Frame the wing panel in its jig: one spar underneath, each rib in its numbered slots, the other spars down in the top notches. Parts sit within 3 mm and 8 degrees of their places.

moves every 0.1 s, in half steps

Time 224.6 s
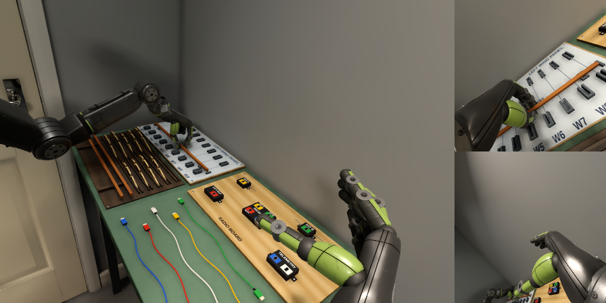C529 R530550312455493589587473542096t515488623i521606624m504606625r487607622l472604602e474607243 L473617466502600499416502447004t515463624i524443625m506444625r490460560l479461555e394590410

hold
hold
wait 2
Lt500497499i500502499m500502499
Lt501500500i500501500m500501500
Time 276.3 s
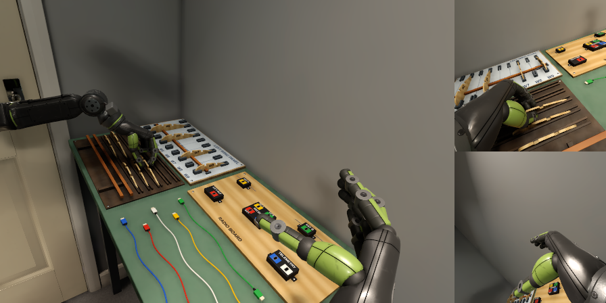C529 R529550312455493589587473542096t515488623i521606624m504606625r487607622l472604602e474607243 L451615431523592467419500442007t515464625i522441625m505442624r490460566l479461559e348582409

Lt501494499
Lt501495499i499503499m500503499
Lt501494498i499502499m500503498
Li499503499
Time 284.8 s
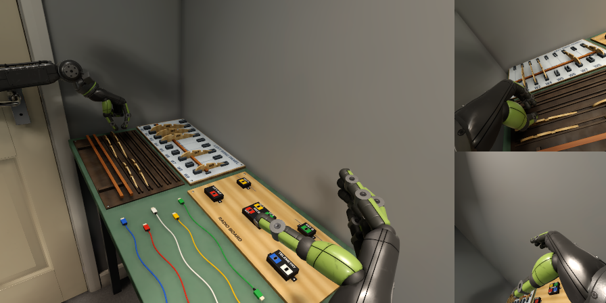C529 R529550313455493589587473542096t515488623i521606624m504606625r487607622l472604602e474607243 L418605468520596480425502434012t515467624i524440625m507440625r490460566l479461559e334562412

L478518486498524504500
L488514492500514502500
L496508494
L500502496
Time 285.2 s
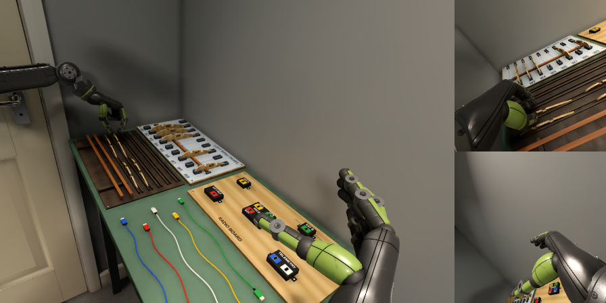C529 R529550313455493589587473542096t515488623i521606624m504606625r487607622l472604602e474607243 L416609467517596478419501441012t515467624i524440625m507440625r490460566l479461559e334564412

L500500498
hold
hold
hold
L500504498498500502500
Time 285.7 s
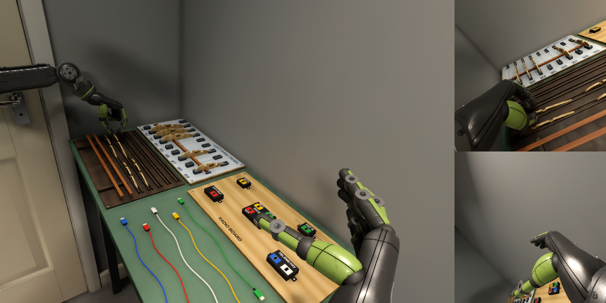C529 R529550313455493589587473542096t515488623i521606624m504606625r487607622l472604602e474607243 L416609467517596478419501441012t515467624i524440625m507440625r490460566l479461559e334564412

L500510496498502502500
L500518496
L500522498
L498518498
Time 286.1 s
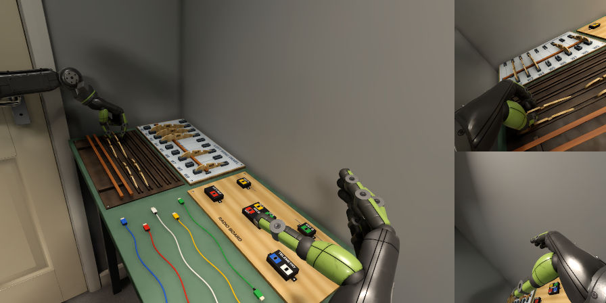C529 R529550313455493589587473542096t515488623i521606624m504606625r487607622l472604602e474607243 L416613467516596477418499442012t515467624i524440625m507440625r490460566l479461559e335565412

L498512498
L500506498
L502502498
L500500498
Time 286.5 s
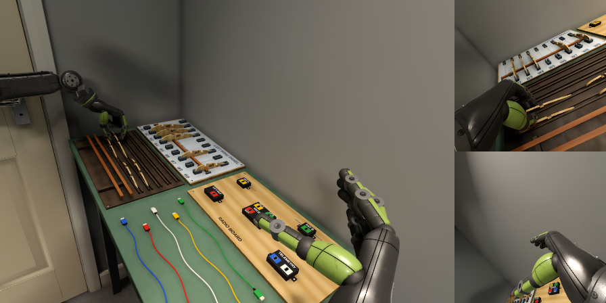C529 R529550313455493589587473542096t515488623i521606624m504606625r487607622l472604602e474607243 L416615467516596477418500442012t515467624i524440625m507440625r490460566l479461559e336566411

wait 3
Lt500498500i499503499m499503499
hold
Lt500498500m499503499
Lt500498500i499502500m499503499
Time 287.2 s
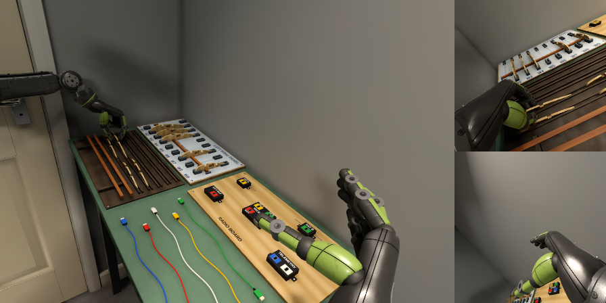C529 R529550313455493589587473542096t515488623i521606624m504606625r487607622l472604602e474607243 L416615467516596477419500442007t515465624i523443624m505443625r490460566l479461559e335567411

Lt500497500
Li499502499m500503499
Lt500497500i499503499m500503499
Lt501496499i499503499
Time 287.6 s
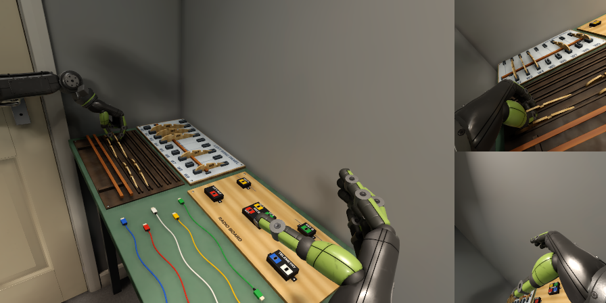C529 R529550313455493589587473542096t515488623i521606624m504606625r487607622l472604602e474607243 L416615467516596477418500442002t515463624i522445624m505445624r490460566l479461559e335567411

Lt501495498m500503498
Lt500494499i499503499
Lt500495499
hold
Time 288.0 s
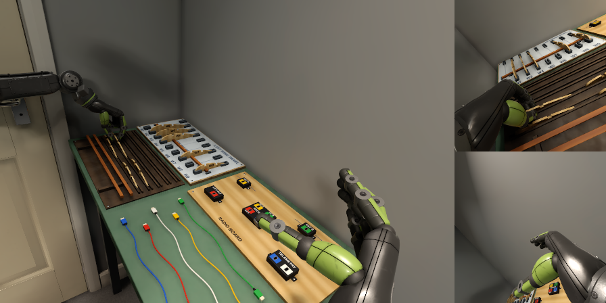C529 R529550313455493589587473542096t515488623i521606624m504606625r487607622l472604602e474607243 L416615467516596477418500442001t515462624i521446624m505446623r490460566l479461559e335567411

L500496498t501495498
L500486498i500503499
L502470500500498500500
L504450504500492500500
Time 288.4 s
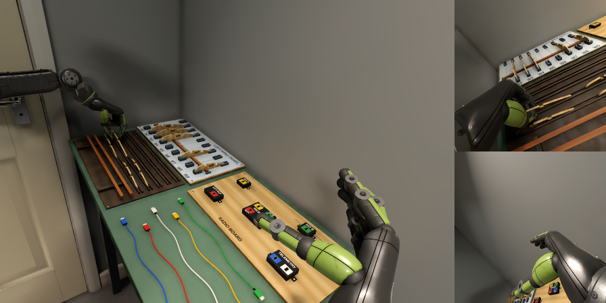C529 R529550313455493589587473542096t515488623i521606624m504606625r487607622l472604602e474607243 L416613467516596477419500442001t515462624i521446624m505446623r490460566l479461559e335565412

L510436512500484500500
L522446526500470500500
L532466540500456500500
L536484548500448500500
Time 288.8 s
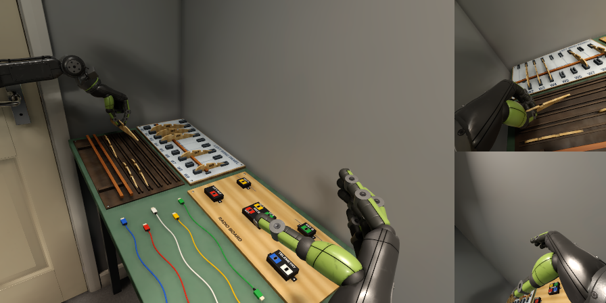C529 R529550312455493589587473542096t515488623i521606624m504606625r487607622l472604602e474607243 L420602473520596481434499425001t515462624i521446624m505446623r490460566l479461559e337559415

L536492550500446500500
L536496548500446500500
L536498546500444500500
L538498546500444500500
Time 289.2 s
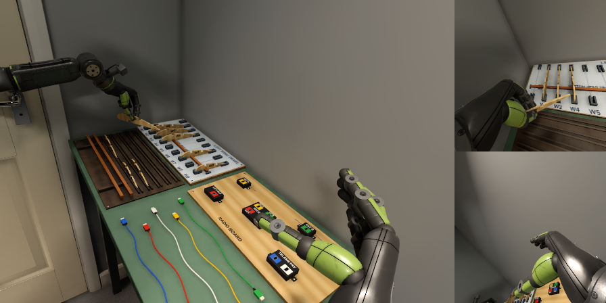C529 R529550313455493589587473542096t515488623i521606624m504606625r487607622l472604602e474607243 L429601485526596490470499405001t515462624i521446624m505446623r490460566l479461559e348564420

L538498548500446500500
L540498548500446500500
L538500546500444500500
L538500546500444500500
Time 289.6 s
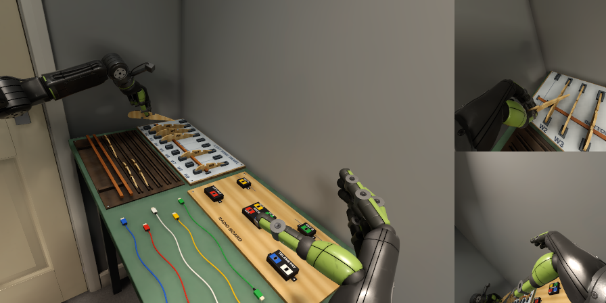C529 R529550313455493589587473542096t515488623i521606624m504606625r487607622l472604602e474607243 L437601497528596501511498401001t515462624i521446624m505446623r490460566l479461559e368571423

L538500544500446502500
L536508542500450502500
L532518536500456500500
L520532524500468500500
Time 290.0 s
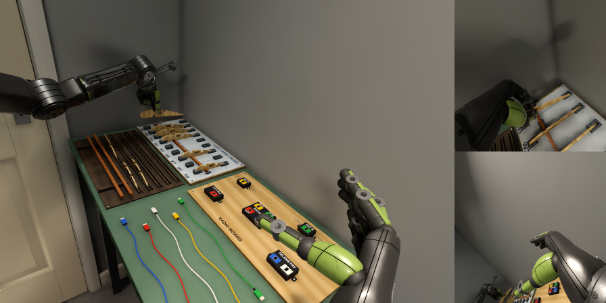C529 R530550313455493589587473542096t515488623i521606624m504606625r487607622l472604602e474607243 L445603508526596511547498412001t515462624i521446624m505446623r490460566l479461559e391569425

L510538512500480502500
L504528504500490500500
L500514498
L498506498
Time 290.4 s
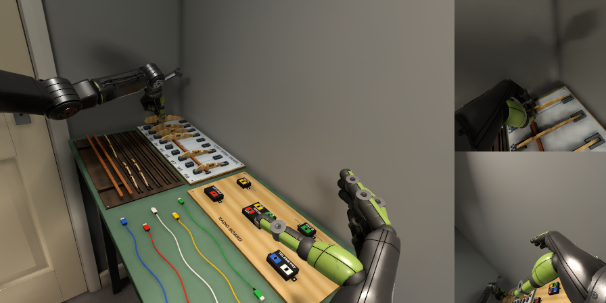C529 R529550313455493589587473542096t515488623i521606624m504606625r487607622l472604602e473607243 L447609510524596514555498417001t515462624i521446624m505446623r490460566l479461559e398568424

hold
hold
hold
hold
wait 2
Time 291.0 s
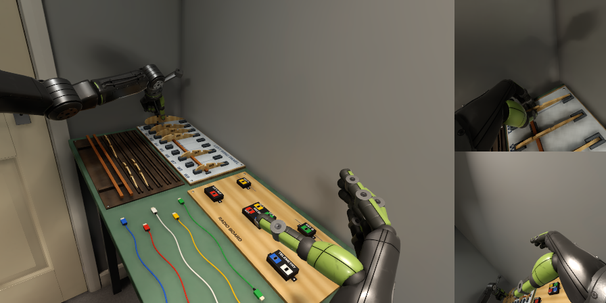C529 R529550313455493589587473542096t515488623i521606624m504606625r487607622l472604602e473607243 L447609510524596514555498417001t515462624i521446624m505446623r490460566l479461559e398568424

L498500496498500496500
L498502494498500494500
L498502496
L498500496500500498500
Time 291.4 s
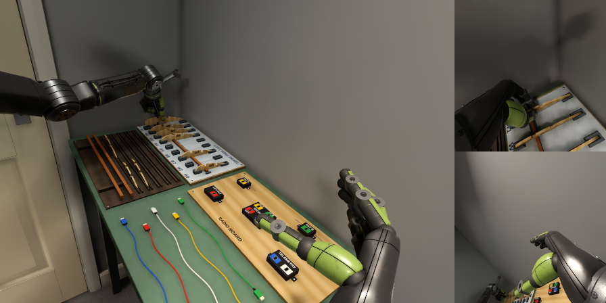C529 R529550313455493589587473542096t515488623i521606624m504606625r487607622l472604602e474607243 L447610509527595513555495417001t515462624i521446624m505446623r490460566l479461559e397569424

L500500498498500500500
L500500498498498502500
L500500498498498504500
L500500500
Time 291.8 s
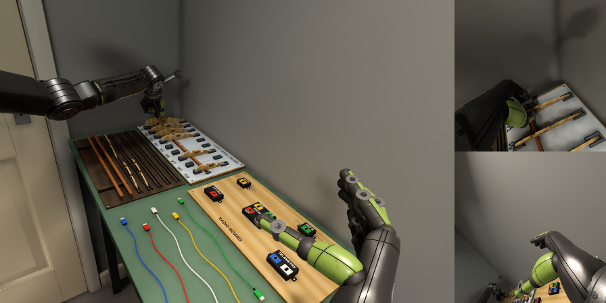C529 R530550313455493589587473542096t515488623i521606624m504606625r487607622l472604602e474607243 L447611509525596511556495417001t515462624i521446624m505446623r490460566l479461559e399568423

L500500500
L500502500500502498500
L498504500
L496502500502502498500
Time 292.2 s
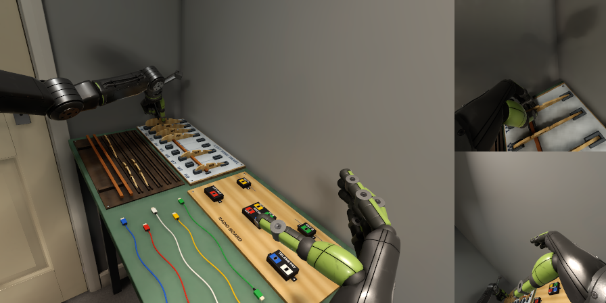C529 R529550313455493589587473542096t515488623i521606624m504606625r487607622l472604602e473607243 L447612510526596511555495417001t515462624i521446624m505446623r490460566l479461559e399568423

L496500498
L496502496502500498500
L496504496502500496500
L498506496502498496500
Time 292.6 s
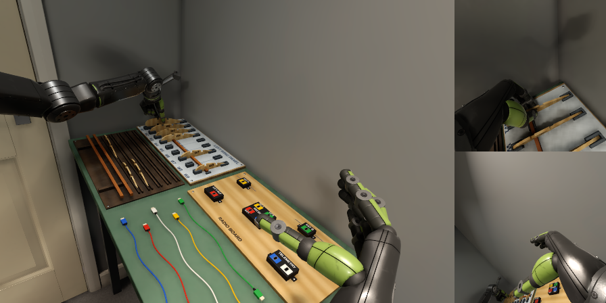C529 R530550312455493589587473542096t515488623i521606624m504606625r487607622l472604602e473607243 L447612510529595513555495416000t516462624i521446624m505447623r490460566l479461559e397569423

L498508496502498498500
L498508496502500498500
L498508498
hold
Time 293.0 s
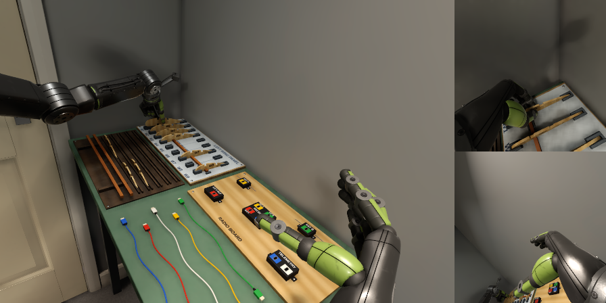C529 R529550312455493589587473542096t515488623i521606624m504606625r487607622l472604602e474607243 L447614510530594514555495417000t516462624i521446624m505447622r490460566l479461559e396571423

hold
hold
L500500498
L500498498
L498488498
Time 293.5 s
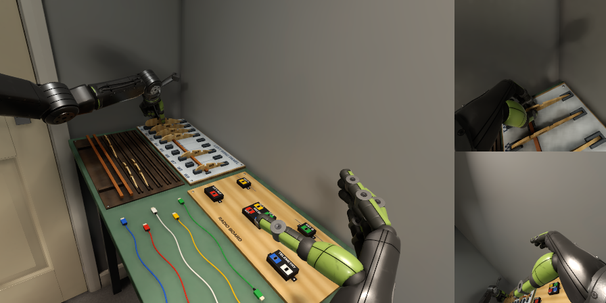C529 R530550312455493589587473542096t515488623i521606624m504606625r487607622l472604602e474607243 L447613509530595514555495417000t516462624i521446624m505447623r490460566l479461559e396571423

L498478498
L498480498
L500488498
L500492498
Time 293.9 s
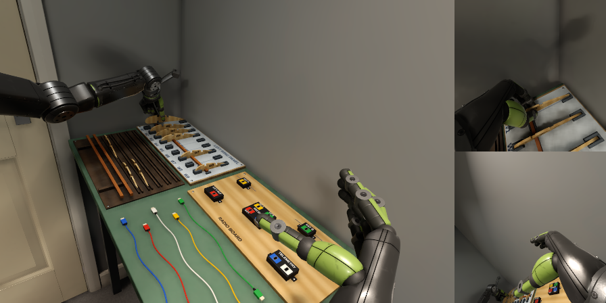C529 R529550313455493589587473542096t515488623i521606624m504606625r487607622l472604602e474607243 L447610510530595514555495417000t516462624i521446624m505447623r490460566l479461559e396570423

hold
hold
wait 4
L496504498506502496500
L496508496512504494500
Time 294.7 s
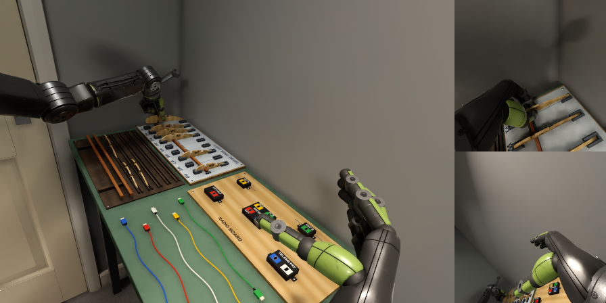C529 R530550312455493589587473542096t515488623i521606624m504606625r487607622l472604602e473607243 L447611510531594515555496416000t516462624i521446624m505447623r490460566l479461559e394571423

L496506494510504496500
L498500496506502498500
L498498498502500500500
L500500498498500502500
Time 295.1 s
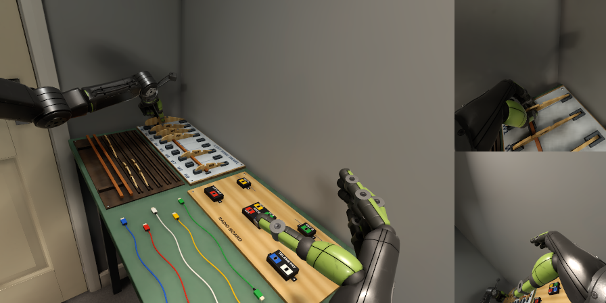C529 R529550313455493589587473542096t515488623i521606624m504606625r487607622l472604602e474607243 L447612509533592520553499415000t516462624i521446624m505447623r490460566l479461559e391574422

L500502498496500504500
L500502500
L500500502
L500502500
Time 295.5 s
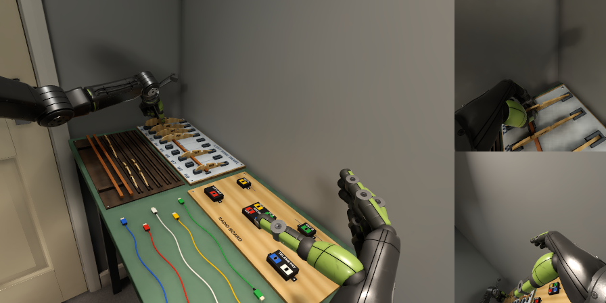C529 R530550313455493589587473542096t515488623i521606624m504606625r487607622l472604602e474607243 L447613510531593518553499415000t516462624i521446624m505447623r490460566l479461559e393573422

L500502498502502498500
L498502498
L496500500502502498500
L496500498502502496500
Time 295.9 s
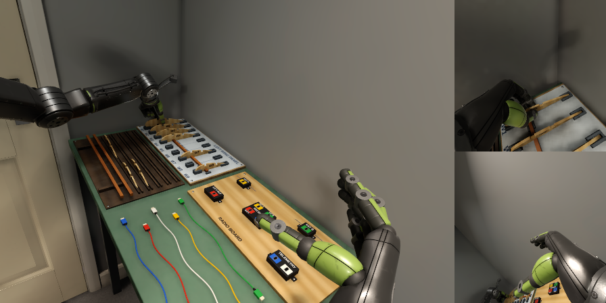C529 R529550313455493589587473542096t515488623i521606624m504606625r487607622l472604602e474607243 L447614510532593518552499415000t516462624i521446624m505447622r490460566l479461559e392574422

L496502496502500496500
L498504496502498496500e492500500
L500504498504498498500m500502499
L500502498i500502499
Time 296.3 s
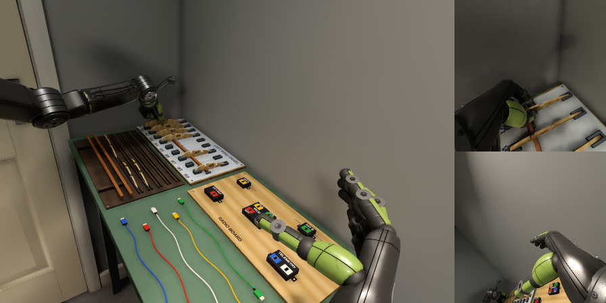C529 R529550313455493589587473542096t515488623i521606624m504606625r487607622l472604602e473607243 L447615510534592521553499415001t516462624i521446624m505447622r490460566l479461559e390574422

hold
L498498498
hold
hold
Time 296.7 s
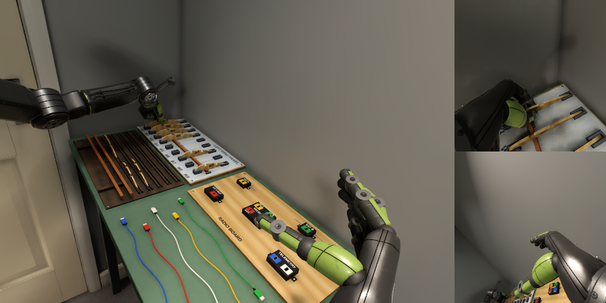C529 R529550313455493589587473542096t515488623i521606624m504606625r487607622l472604602e473607243 L447615510534592521553500415001t516462624i521446624m505447622r490460566l479461559e390575422

Lt500497499i500501499m500501499
Lt500499500i500501500m500501500
Lt500502500i500498500m500498500
L500494498t500502500i500498500
L500484498m500498500
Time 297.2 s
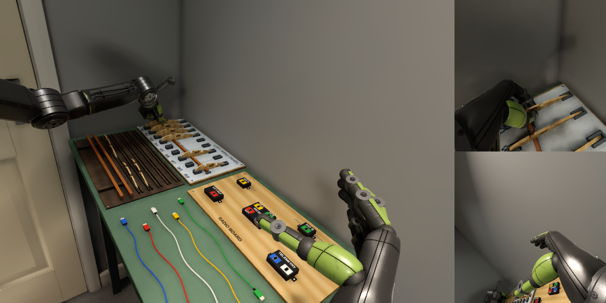C529 R529550313455493589587473542096t515488623i521606624m504606625r487607622l472604602e473607243 L447615510534592521553500415004t516464624i521444624m505445622r490460566l479461559e390575422

L500472496t500502500
L498456486500506500500t499502500i501498501m501497502
L498446468500516500500t499502500i502497501m501496502
L496456442500532504500i502497501
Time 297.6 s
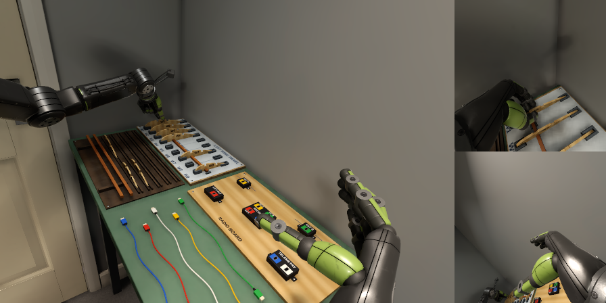C529 R530550313455493589587473542096t515488623i521606624m504606625r487607622l472604602e473607243 L447607506535592519548500412008t516466624i522442624m506442624r490460566l479461559e385574423

L497476416500544506500i501498501m500498501
L497490402502550506500t500501500
L499496400502552506500e410494491
L499498398500554506500m501499500
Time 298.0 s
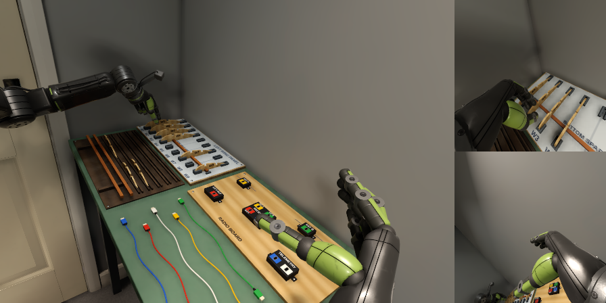C529 R529550312455493589587473542096t515488623i521606624m504606625r487607622l472604602e473607243 L446604486535593508514503401011t515467624i523440625m506440625r490460566l479461559e366575421

L499498400500554506500
L501498398500554506500
L501498398500554506500
L501498398500554506500
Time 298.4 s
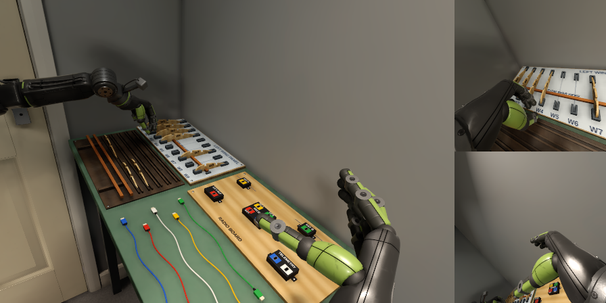C529 R529550313455493589587473542096t515488623i521606624m504606625r487607622l472604602e474607243 L446604463531595495474504404012t515467624i523440625m507439625r490460566l479461559e351570419

L501498398500554506500
L501496400500552506500
L501496400500552506500
L501500406500550504500
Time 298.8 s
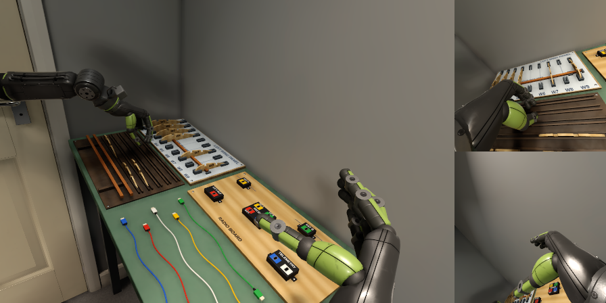C529 R529550313455493589587473542096t515488623i521606624m504606625r487607622l472604602e474607243 L446604441522597486438502421012t515467624i523440625m507439625r490460566l479461559e344562418

L501504416500544504500
L500512436500532504500
L500520456500522502500
L500516478500512500500
